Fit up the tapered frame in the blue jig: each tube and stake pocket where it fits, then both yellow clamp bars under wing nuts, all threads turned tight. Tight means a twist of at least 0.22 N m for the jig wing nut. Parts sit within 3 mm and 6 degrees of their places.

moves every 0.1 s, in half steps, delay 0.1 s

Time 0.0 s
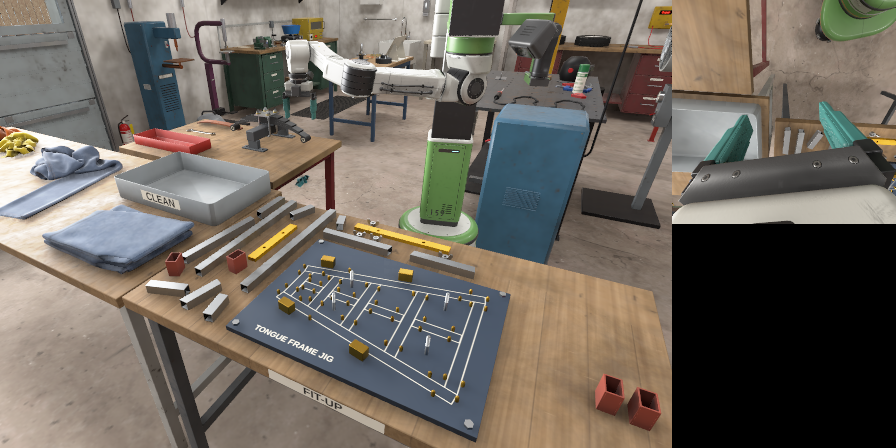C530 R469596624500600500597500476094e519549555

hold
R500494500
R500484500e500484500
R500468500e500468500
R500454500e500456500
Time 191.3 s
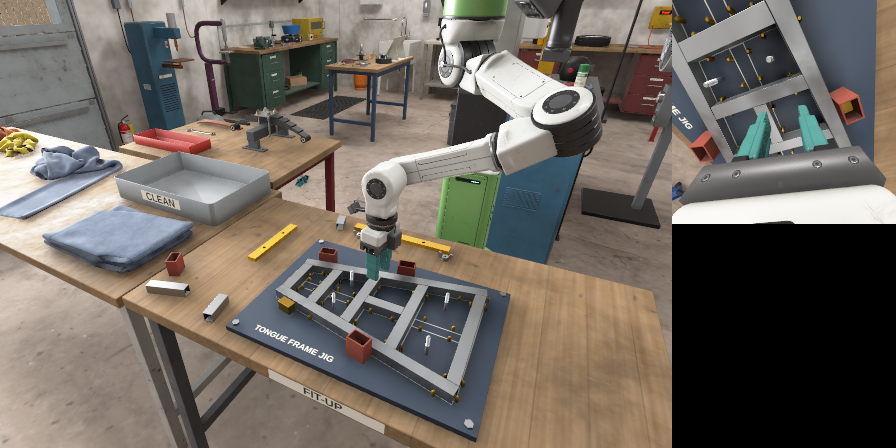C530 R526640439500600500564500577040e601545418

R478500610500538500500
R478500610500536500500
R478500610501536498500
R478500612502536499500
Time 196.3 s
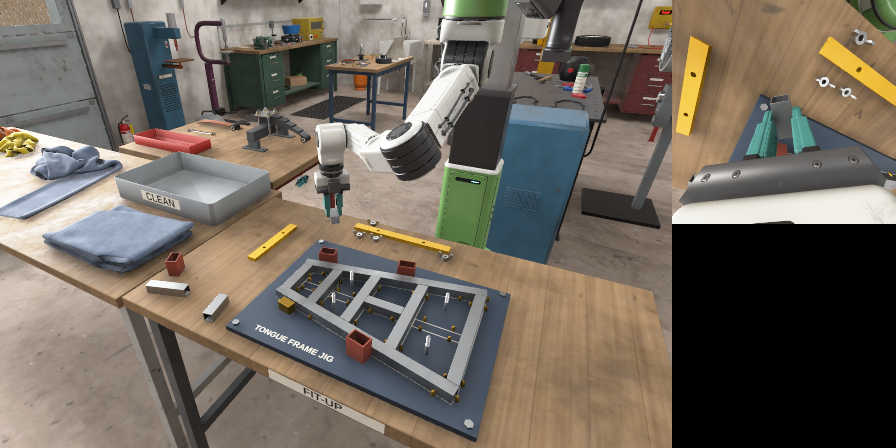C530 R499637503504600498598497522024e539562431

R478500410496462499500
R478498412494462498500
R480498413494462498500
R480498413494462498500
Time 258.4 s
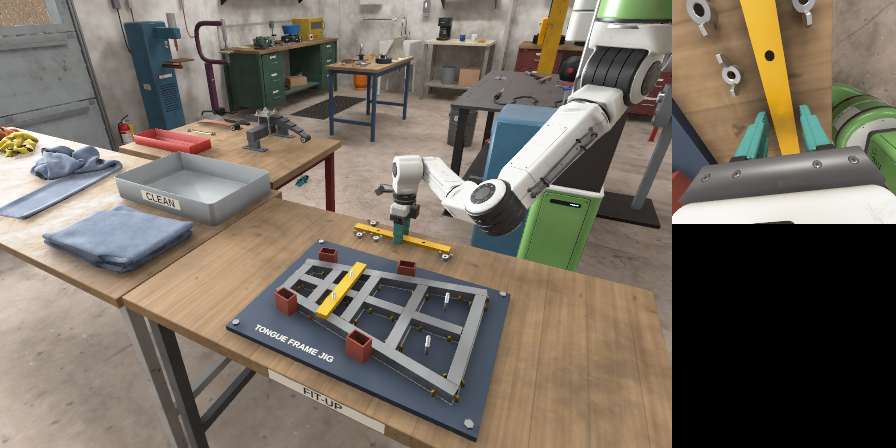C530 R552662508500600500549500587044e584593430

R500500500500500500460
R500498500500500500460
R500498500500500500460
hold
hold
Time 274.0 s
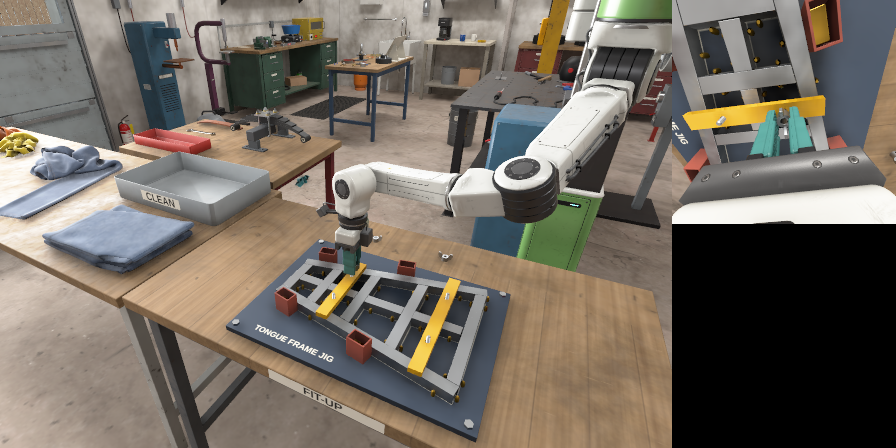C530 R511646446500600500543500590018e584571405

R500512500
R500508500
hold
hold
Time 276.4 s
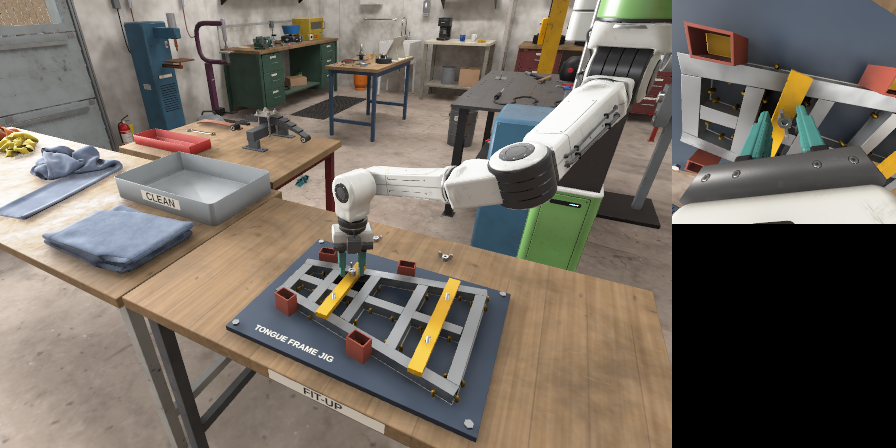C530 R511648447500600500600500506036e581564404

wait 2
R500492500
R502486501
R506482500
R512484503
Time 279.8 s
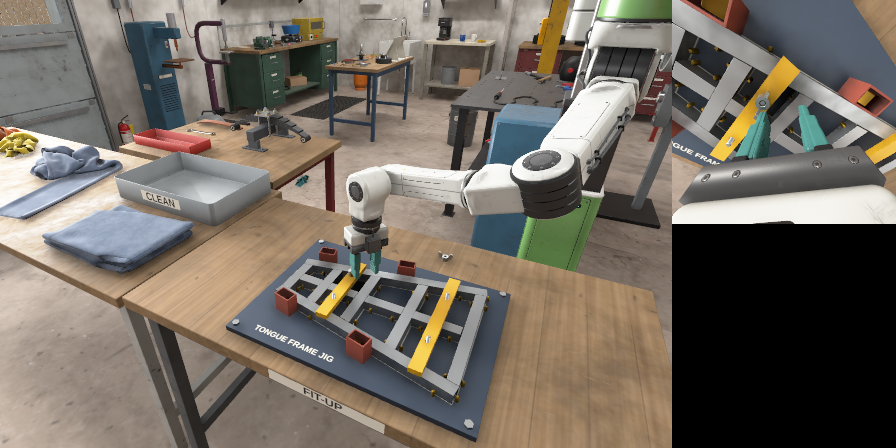C530 R519645443500600501593499537041e588565398

R470500552499494502500
R485500558501494502500e478514533
R506500552500494500500
R523500536500492500500
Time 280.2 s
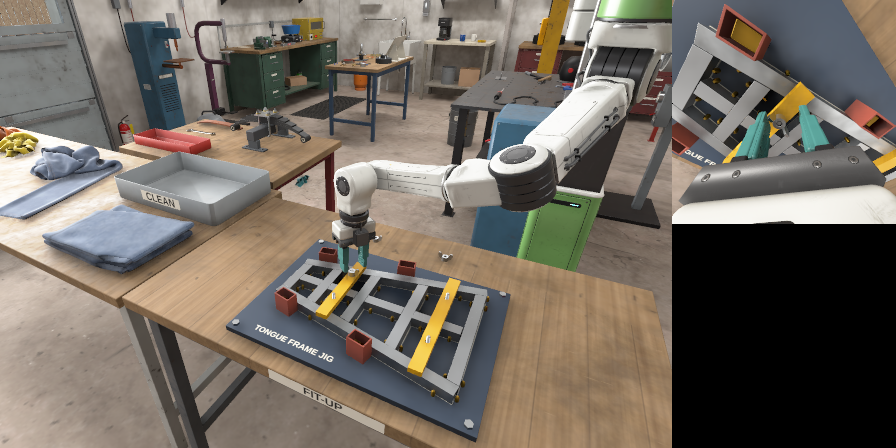C530 R512645450500600500591500542042e581565405

R535500514500492500500
R543500494502494501500
R541500472500494500500
R532500455501492498500
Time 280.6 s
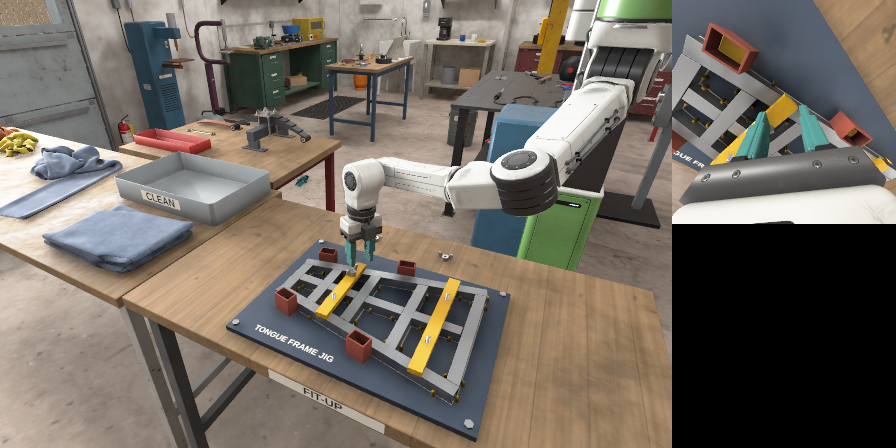C530 R518645455500600500588500547042e584567403

R515500448501492498500
R497500451500492500500
R478500469500494500500
R465500484500494500500
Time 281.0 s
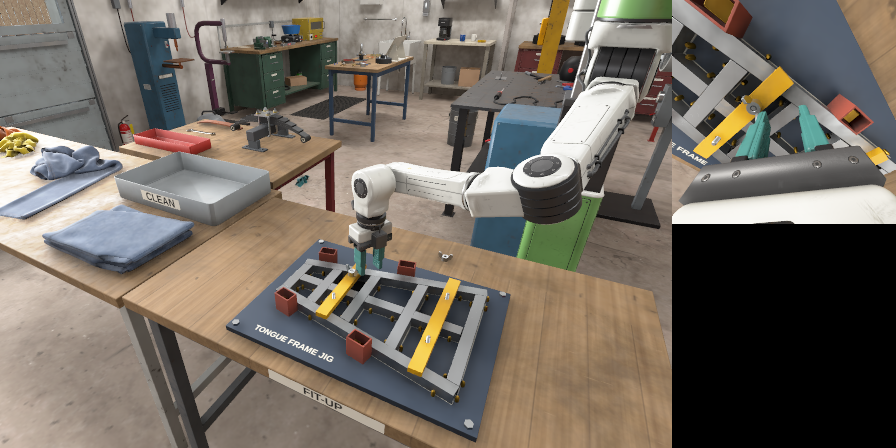C530 R521645446500600500586500551042e589567397

R457500506498492499500
R455498526498492499500
R464498546499492502500
R476498553501494502500
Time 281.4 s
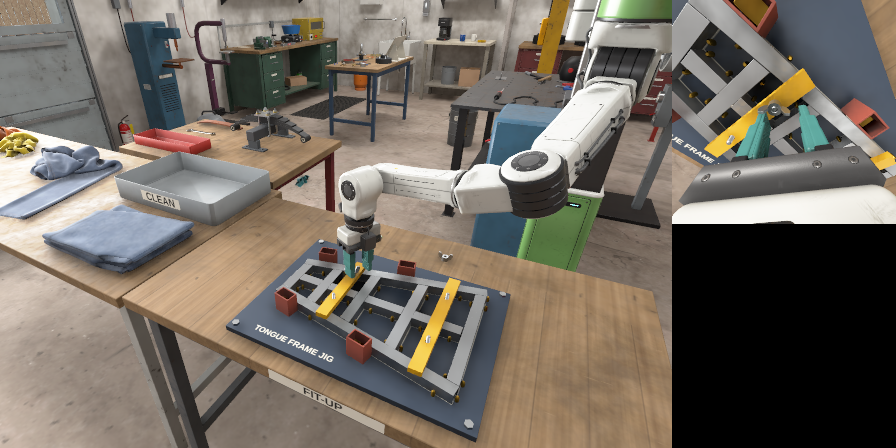C530 R514645446501600500583499555042e584566402

R498500551500494500500
R515500540500494500500
R534500520500494500500
R544500500502494501500
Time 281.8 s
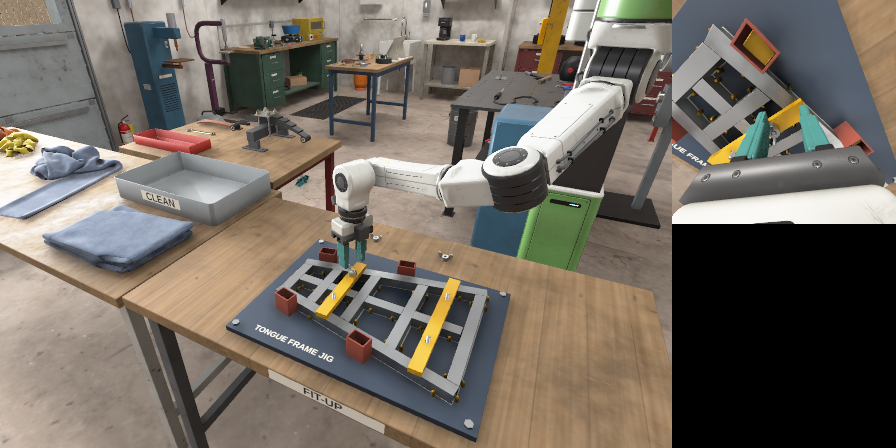C530 R512645455500600500580500559043e580567407

R546500478500492500500
R538502461500492500500e540512464
R524502453501492498500
R506500452501492498500
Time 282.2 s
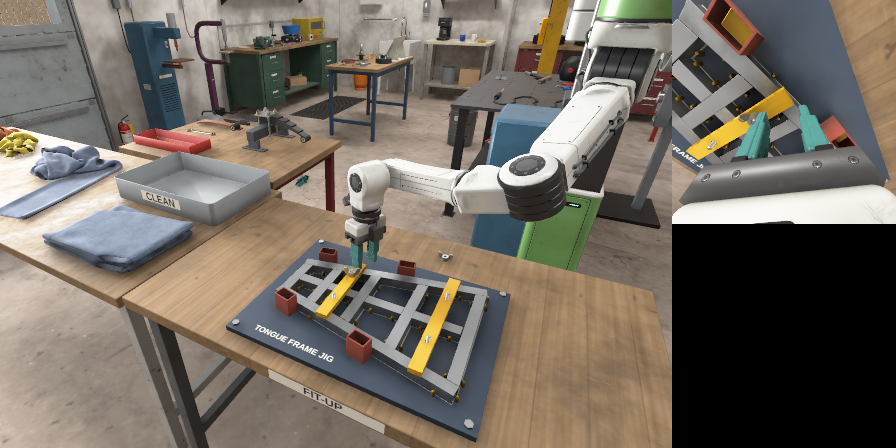C530 R520645453499600500578500563042e587569401

R483498464500494500500
R469500478500494500500
R457500498498492499500
R452500515498492501500
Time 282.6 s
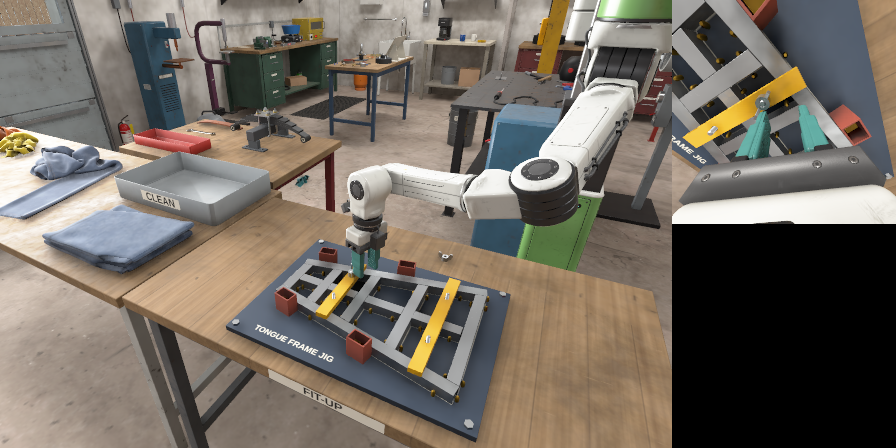C530 R519646445500600501575499567041e589569399

R463502514
R479506502
R491512495
R498516499
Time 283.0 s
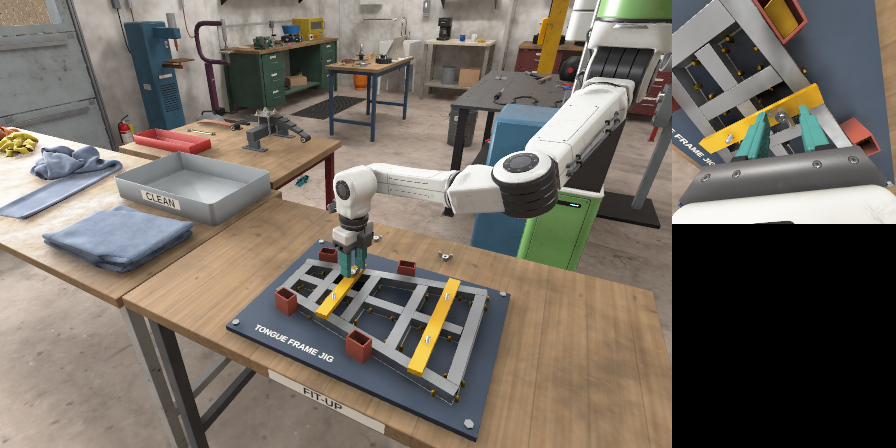C530 R511646447500600500572500569042e583568404

hold
R502504501
R500500500
R500500500
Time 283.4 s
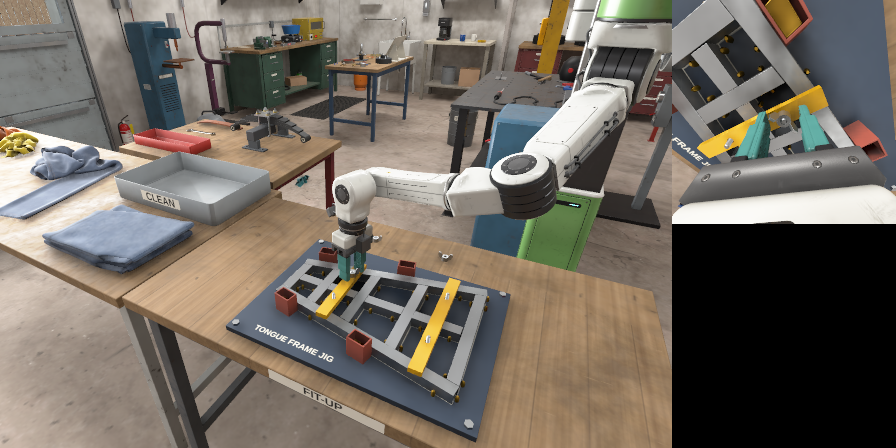C530 R511649446500600500572500569042e583569405

hold
R500498500500500500460
R500498500500500500460
R500500500500500500460
hold
R500500500500500500464
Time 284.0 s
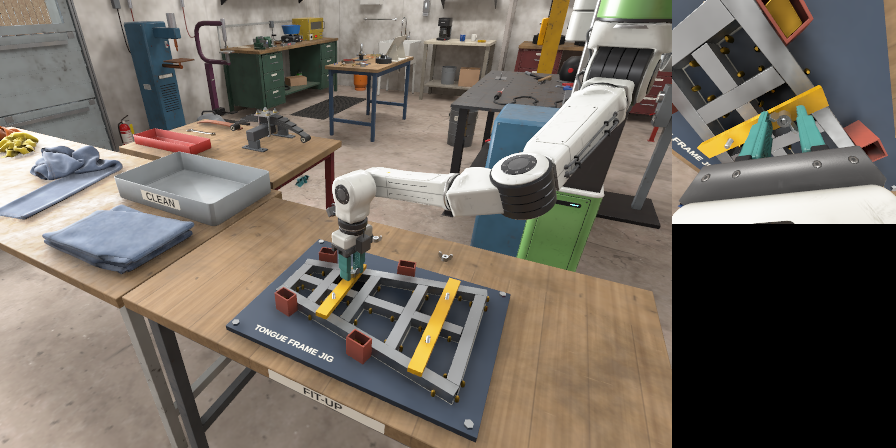C530 R511649446500600500572500569033e583569405

hold
hold
R500498500500500500500
R500498500500522500500
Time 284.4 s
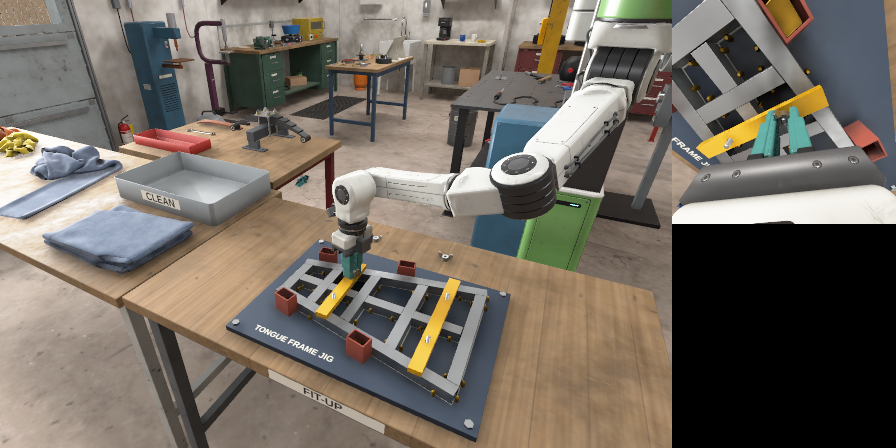C530 R511649446500600500572500569017e583569405

R500498500500564500500
R500498500500572500500
R500498500500544500500
hold
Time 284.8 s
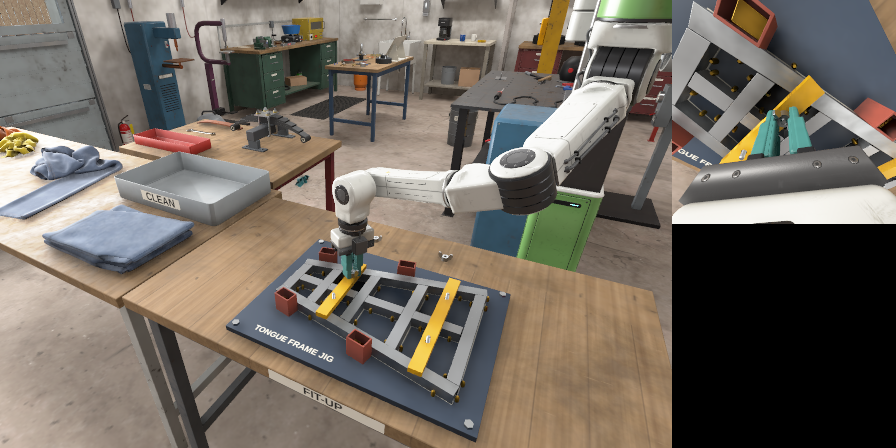C530 R511649446500600500591500541017e582567404

hold
hold
R500498500500504500525
hold
R500498500500502500500
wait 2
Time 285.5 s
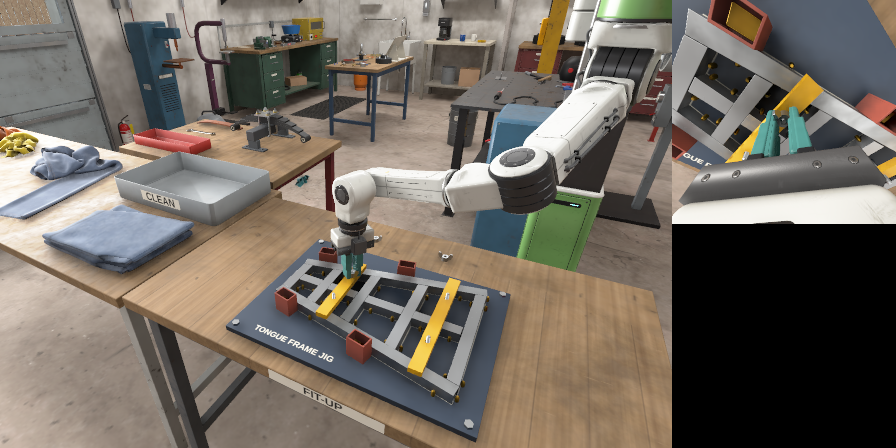C530 R511649446500600500592500539017e582566404

hold
hold
hold
hold
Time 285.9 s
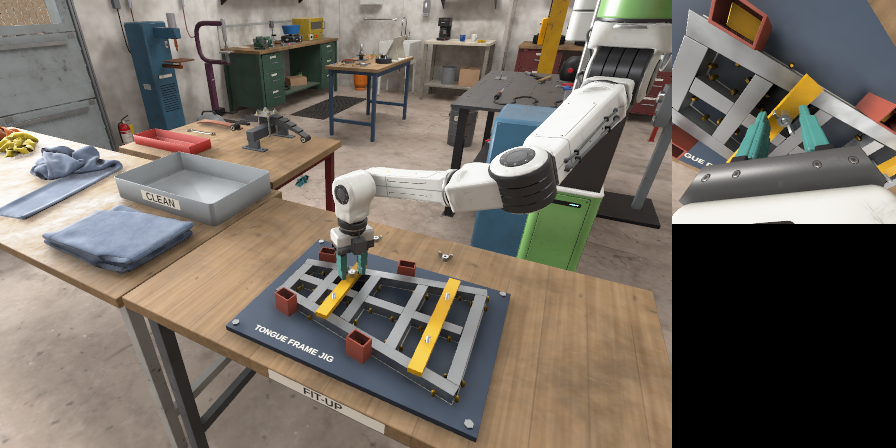C530 R511648446500600500592500538042e582566404

hold
R500488500
R501474504
R503460526500492500500
R508456552500482500500
R512466581500472500500
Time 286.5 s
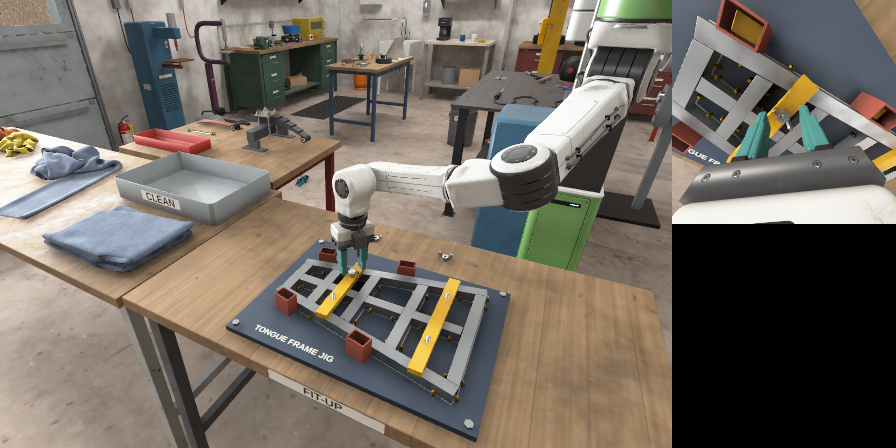C530 R511644448500600500592500540042e582564404

R515482600500466500500e478518539
R516494611500462500500
R515498613500460500500
R516500611500460500500
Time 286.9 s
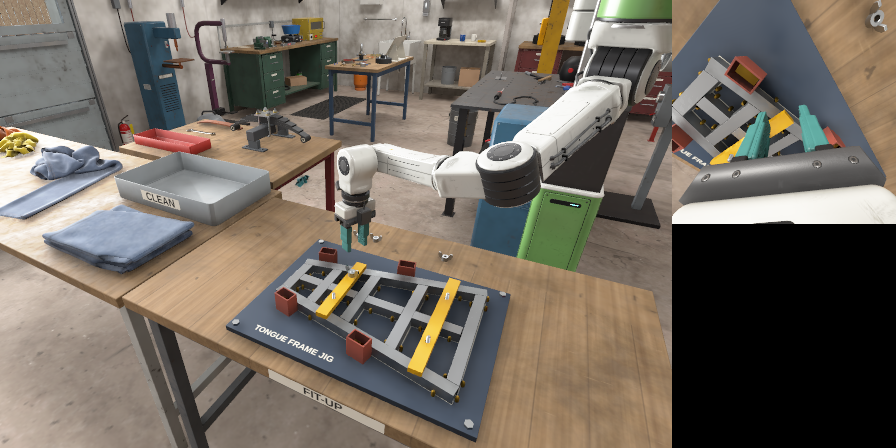C530 R514639467500600500580500559042e577566411

R517500613500462500500
R518502611500462500500
R516502611500462500500
R515506604500462500500
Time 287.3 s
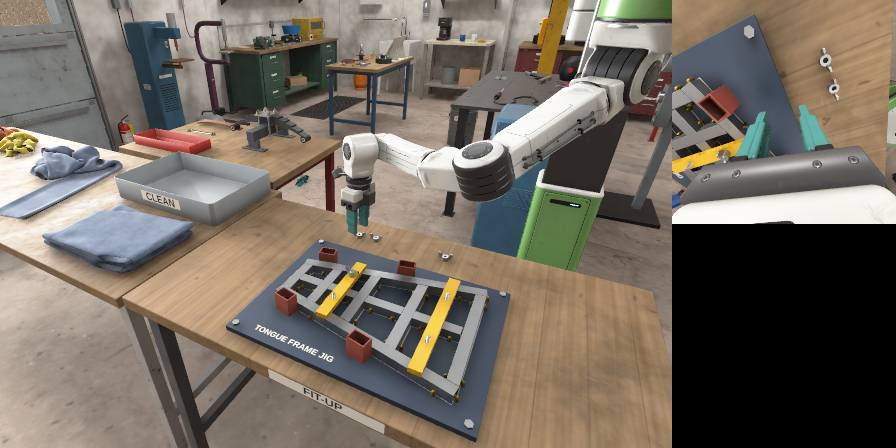C530 R517639491500600500561500579042e571570425

R514510596502466501500
R510516574502474501500
R508522550500482500500
R505518526
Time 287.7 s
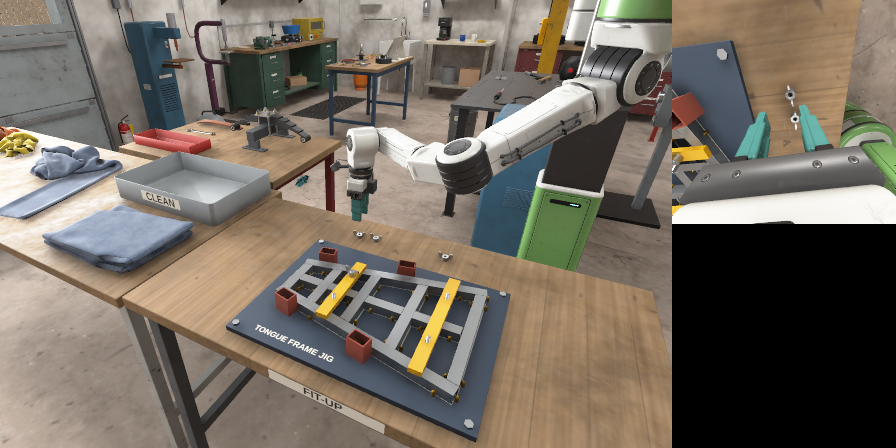C530 R520642510500600500540500591042e567573439

R502510509
hold
hold
hold
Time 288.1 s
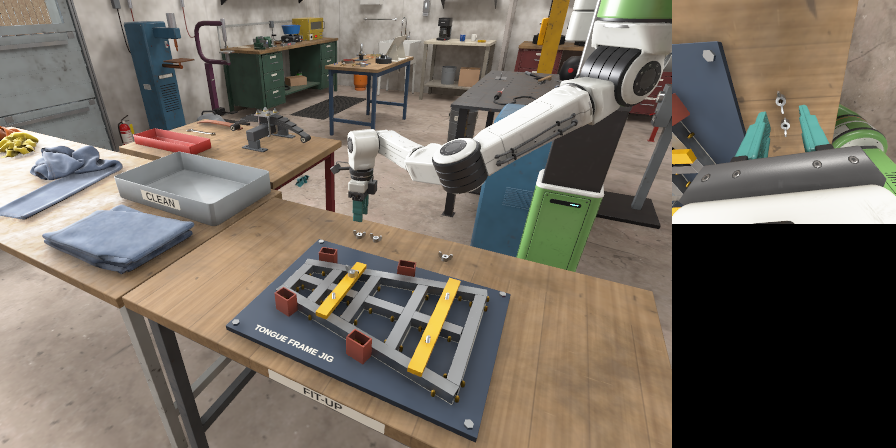C530 R520644513500600500537500593042e567575442

R499508498
R497518495
R497536495500498500500
R497550495
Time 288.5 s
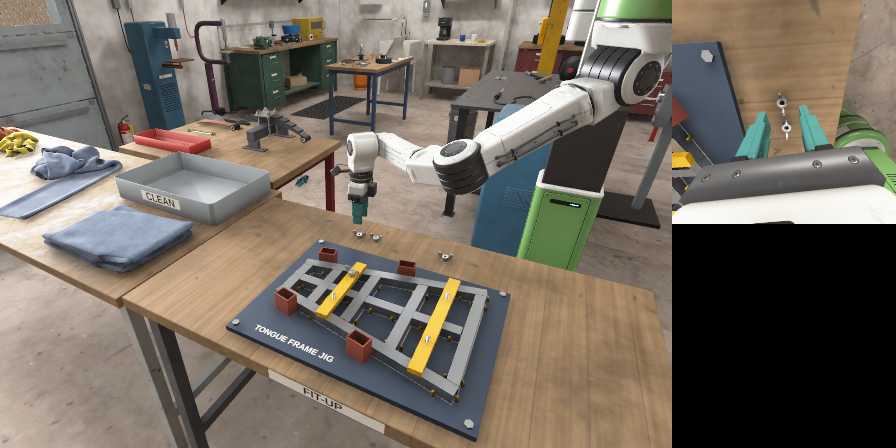C530 R520647513500600500537500593042e567575442

R499556496
R499552498
R500542500
R502532501
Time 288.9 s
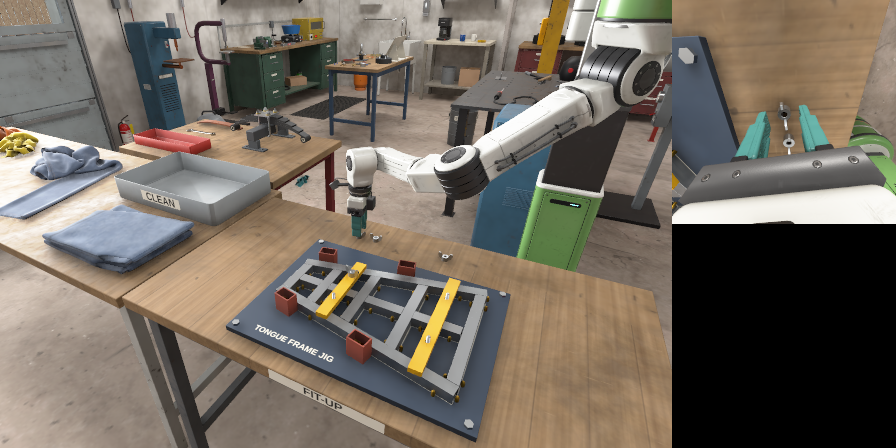C530 R520658512501600500536500593042e569579445

R500518500
R500508500
hold
hold
hold
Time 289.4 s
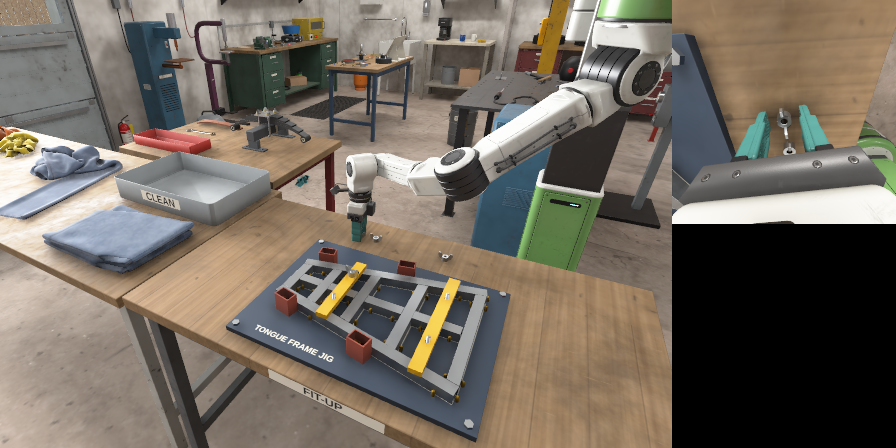C530 R520661512500600500536500593042e570581446

R500500500500500500460
R500500500500500500460
R502500501500500500460
R502498501500500500461
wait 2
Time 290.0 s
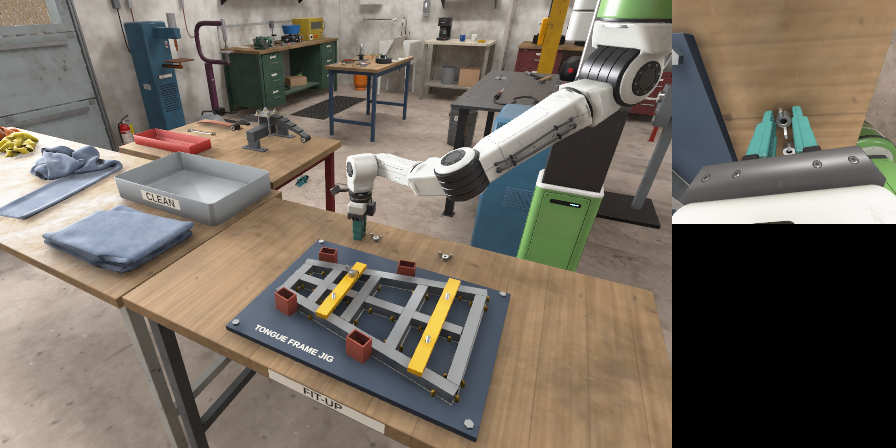C530 R520661512500600500536500593021e570581446

R500500500
hold
R500494500
R500482500
R499460498
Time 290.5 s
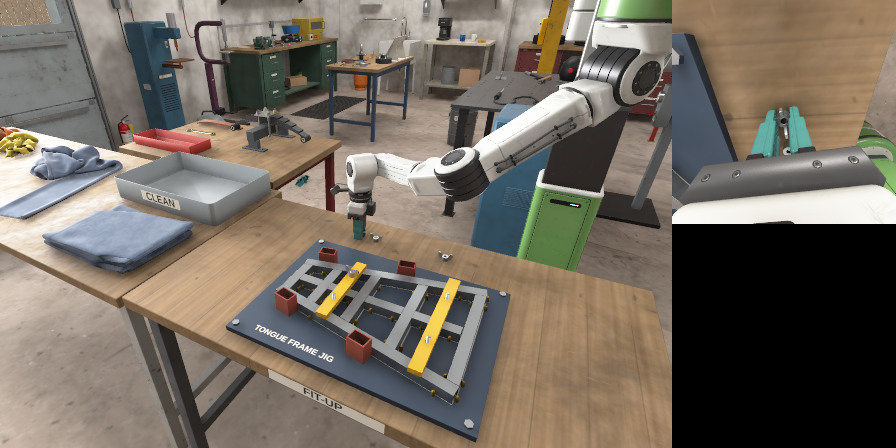C530 R520661512500600500536500593018e570581446

R499434496
R495418482e494474465
R489414457500500500500
R484426433
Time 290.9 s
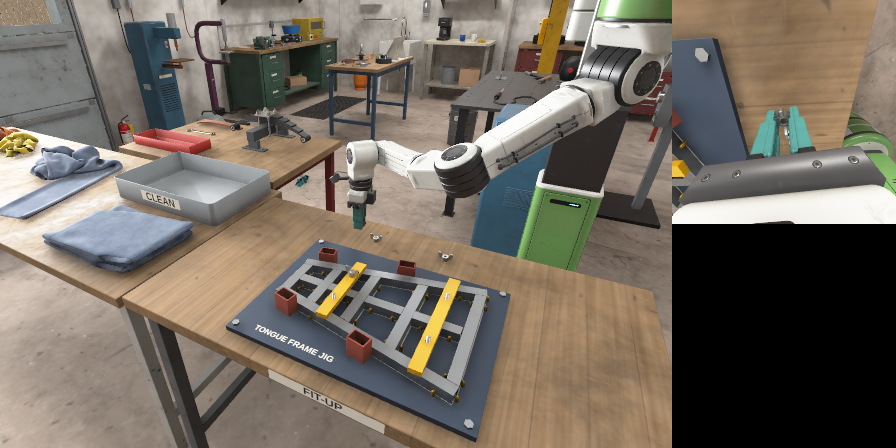C530 R519649511500600500536500593018e569577441

R480448413
R477472402
R476490395
R474498395
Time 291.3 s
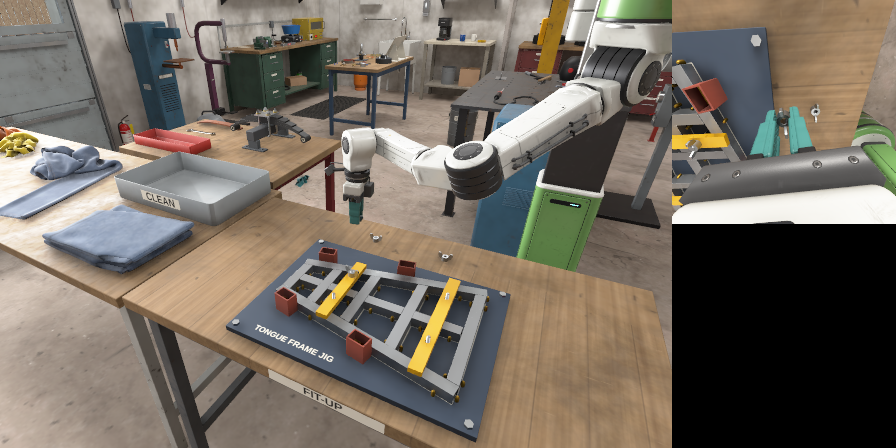C530 R515638494500600500536500593018e570572428

R474500395
R474500395
R475500393
R475500393
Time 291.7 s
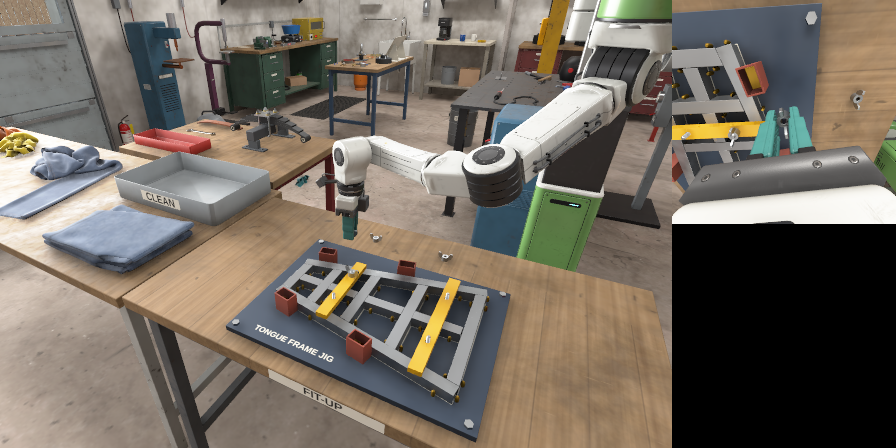C530 R510638472500600500536500593018e575569416

R475500393
R475500393e520494468
R474500395
R475504399
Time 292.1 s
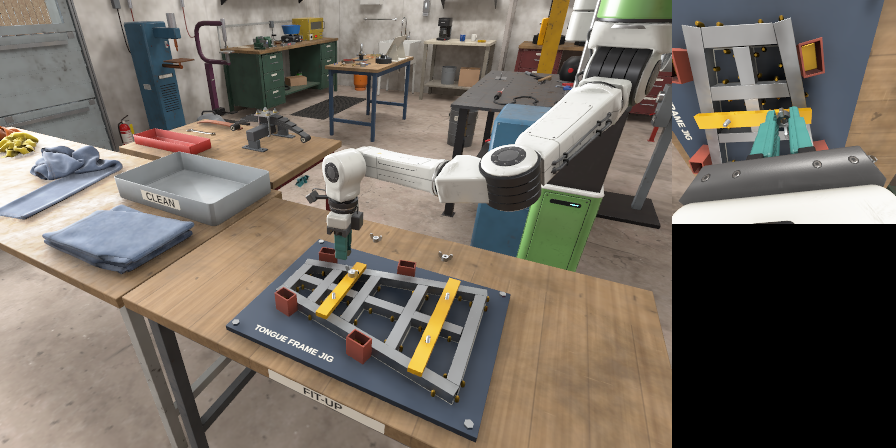C530 R505638450500600500536500593018e579567408

R476508403
R482512420
R486518442
R491518466
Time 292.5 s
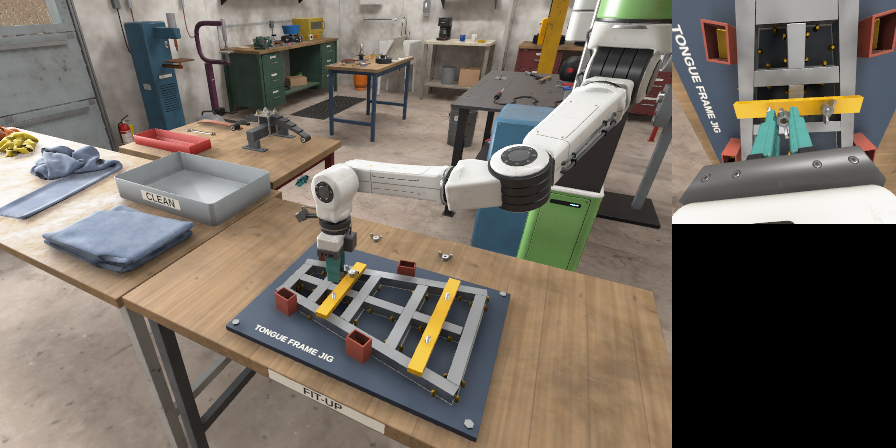C530 R500640430500600500536500593018e581565405

R496514484
R499506496
hold
hold
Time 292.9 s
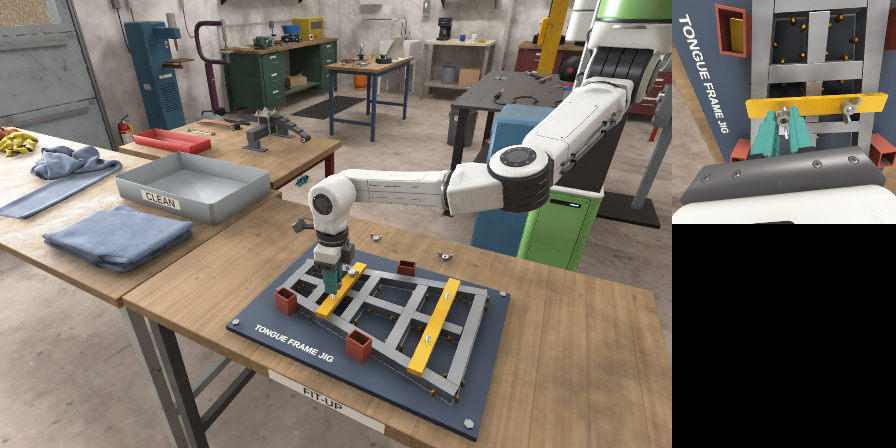C530 R499643425500600500536500593018e581566406

hold
R502506501500502500500
R502510501
R500512500
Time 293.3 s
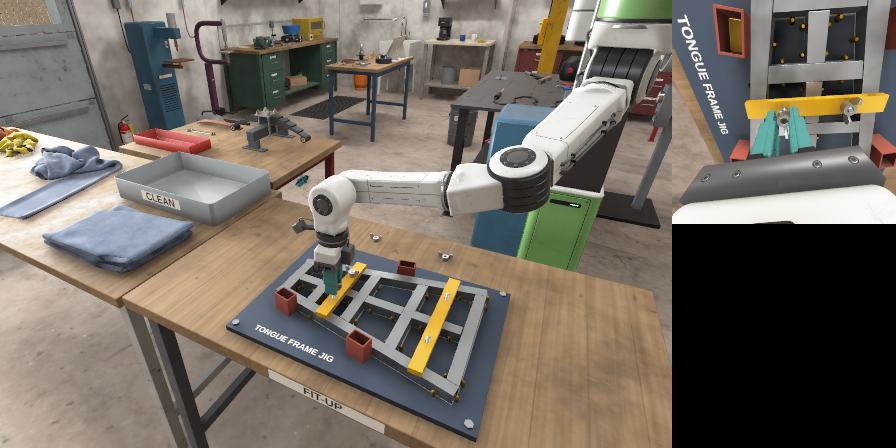C530 R499644425500600500537500593018e581566406

R500510500
R500510500
R502510501
R499510502
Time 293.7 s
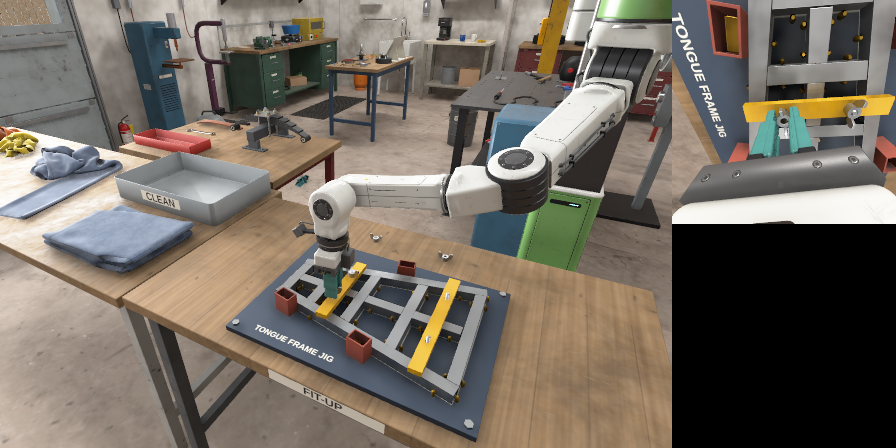C530 R499646425500600500537500593018e581567406

R499508502
R500506500
hold
hold
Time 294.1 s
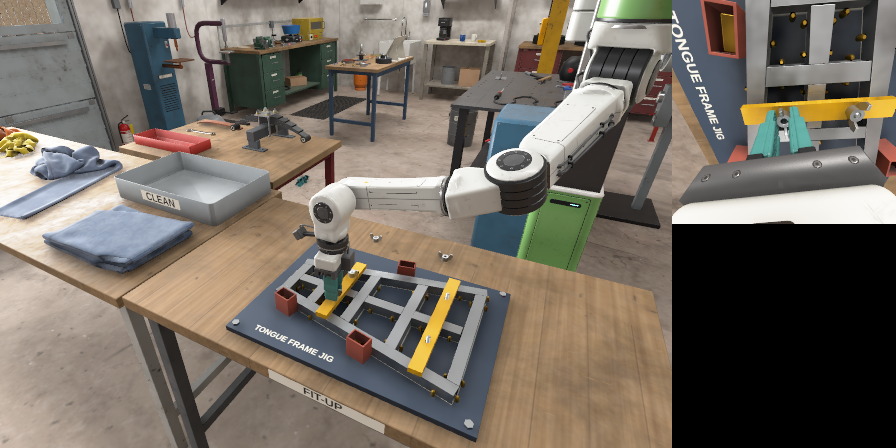C530 R499647425500600500537500593018e581568407

R500502500500538500500
R500502500500578500500
R500502500500596500500
R500502500499598502500
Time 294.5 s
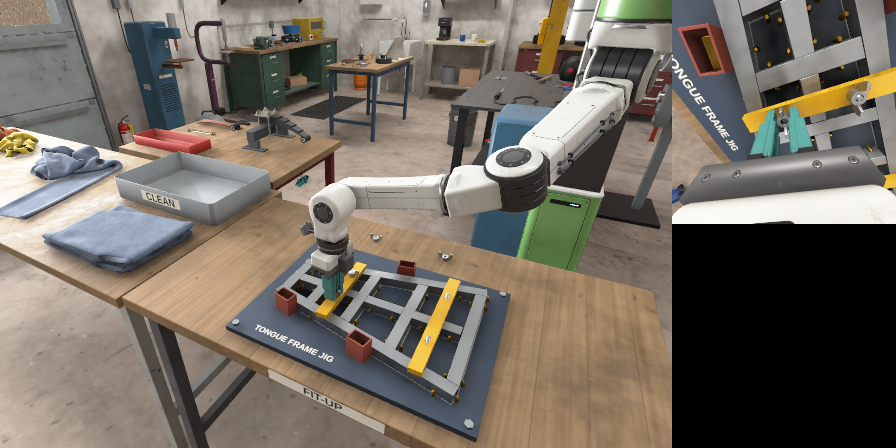C530 R499647425500600500566500575018e580567407

R500502500500600500500
R500502500500594500500
R500502500500560500500
hold
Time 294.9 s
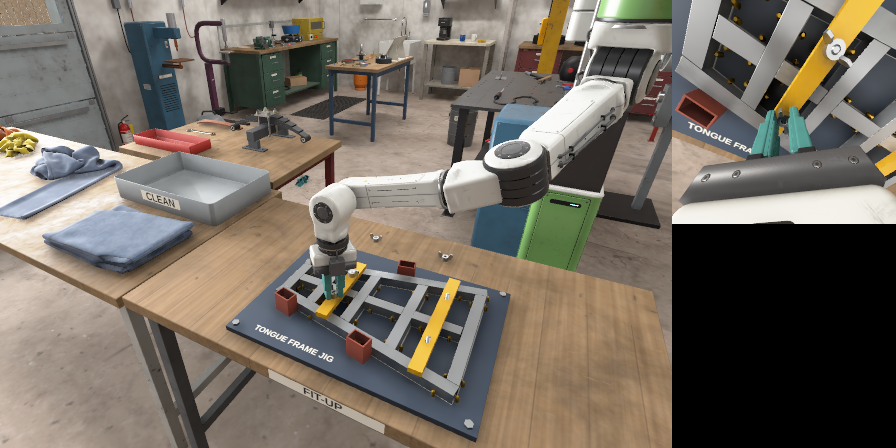C530 R499647425500600500598500519018e579564406

hold
hold
R500502500500500500524
hold
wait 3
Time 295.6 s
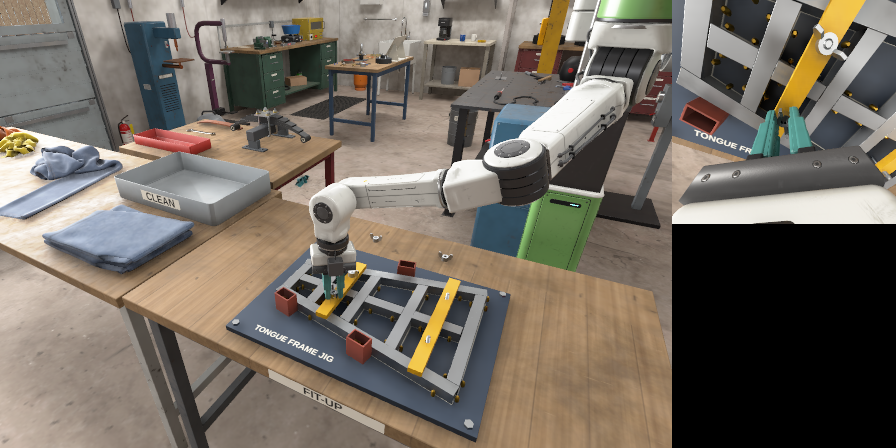C530 R499647425500600500599500515018e579563406

R500500500
hold
hold
R500496500
R500490500
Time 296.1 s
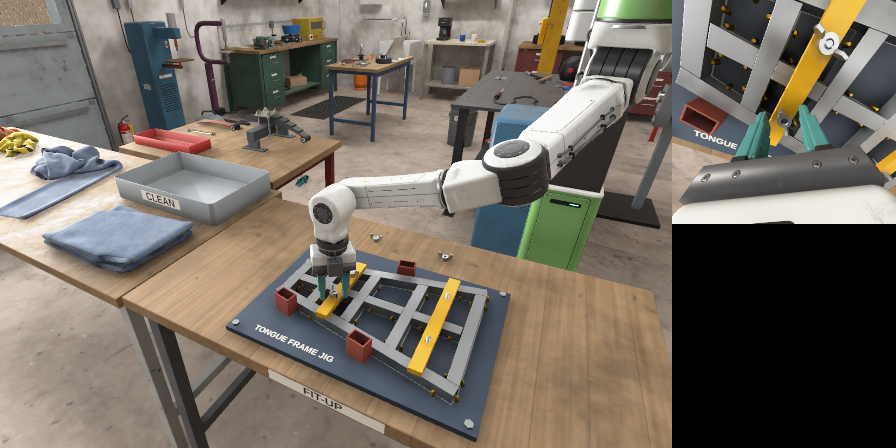C530 R499648425500600500599500515042e579563406

R498484499
R492484500
R489488488
R489494466500496500500
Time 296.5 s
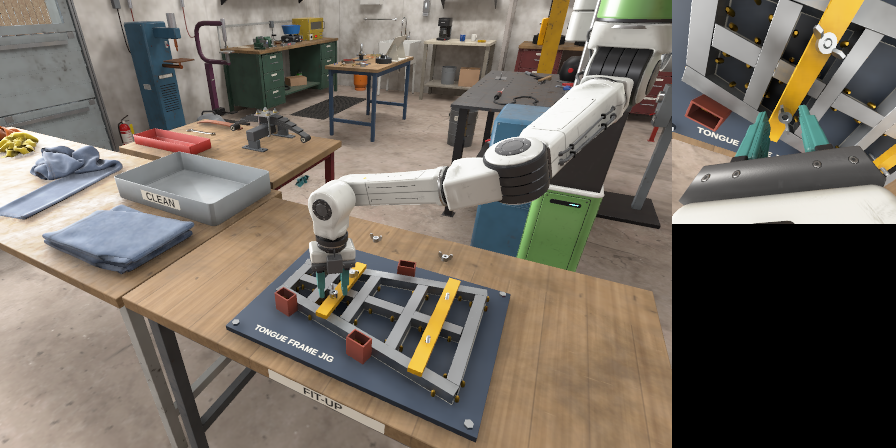C530 R498645425500600500599500515042e579562406

R486496454500494500500
R475498464500494500500
R466500488500494500500
R462500510499492502500
